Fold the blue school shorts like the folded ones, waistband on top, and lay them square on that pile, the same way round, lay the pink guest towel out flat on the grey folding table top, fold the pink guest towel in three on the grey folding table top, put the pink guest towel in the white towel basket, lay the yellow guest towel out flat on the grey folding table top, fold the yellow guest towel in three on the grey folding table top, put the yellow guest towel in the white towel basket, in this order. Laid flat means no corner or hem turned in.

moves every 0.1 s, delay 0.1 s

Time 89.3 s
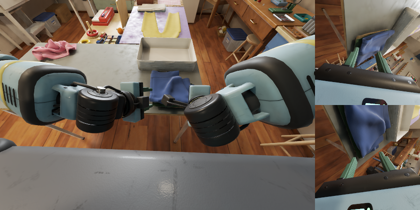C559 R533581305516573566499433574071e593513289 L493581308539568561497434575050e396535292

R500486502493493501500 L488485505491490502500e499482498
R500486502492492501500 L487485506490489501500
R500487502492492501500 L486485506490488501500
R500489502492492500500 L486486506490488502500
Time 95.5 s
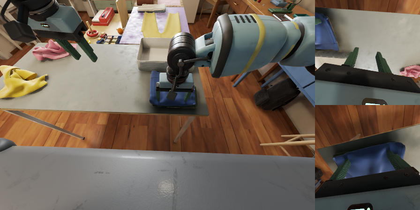C559 R516595312500600500400500504105e589525293 L442553325504598517402500520050e378520276

hold
hold
R500486503500496500490
R500473505500493500490
R500476506500490500490
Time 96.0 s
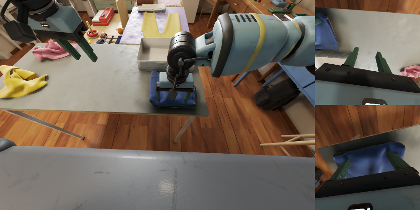C559 R516593313500600500400500501097e590524293 L442553325504598517402500520050e378520276

R500488508499487500460
R499496512499485500463
R499499517500483500500
R499500520500482500500
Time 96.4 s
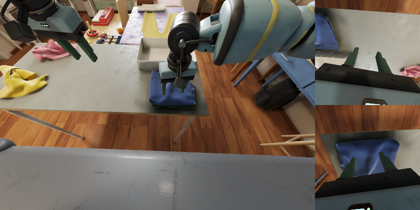C559 R516586317500600499401499483058e589522293 L442553325504598517402500520050e378520276

R500500522500482500500
R499500523500482500500
R499500523501482500500
R499501520501482500500
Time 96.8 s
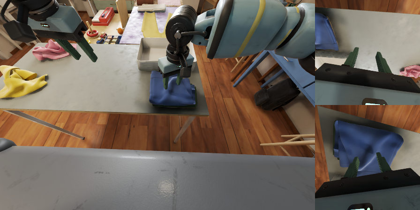C559 R515586326500600499410499457050e586524294 L442553325503598517402500520050e378520276

R500500517500482500500e492499502
R500501513500483500500
R500502509500485500500
R500508505500487500500
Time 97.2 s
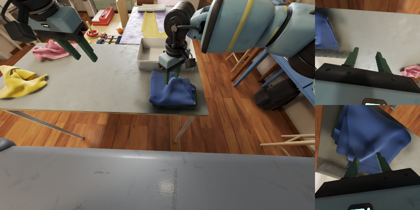C559 R515586334500600499425499434050e582525295 L442553325504598517402500520050e378520276

R501510504501489500500
R501508502500493500500
hold
hold
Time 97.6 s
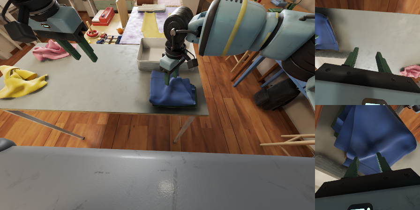C559 R515589335500600499436500423050e581528296 L442553325504598517402500520050e378520276

hold
R500501500
R500504500
R500506500
R500506500501500500500
